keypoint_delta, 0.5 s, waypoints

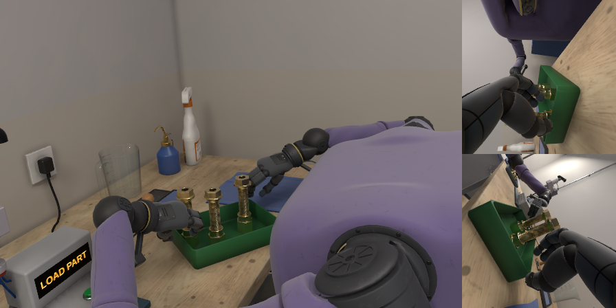R 36 454 1019, -58 81 12, -70 -41 -58, 34, tips 17 15 105, 26 65 106, 7 65 106. L -139 454 825, -3 73 69, -93 23 -28, 34, tips 17 -15 105, 26 -65 107, 7 -65 107. Camera 532, -2 32 95, 100 6 0

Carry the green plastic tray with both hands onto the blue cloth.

R499538493486492490512507511t500509500i500490500m500490500 L516536507490496496458510492t500492500i500510500m500510500
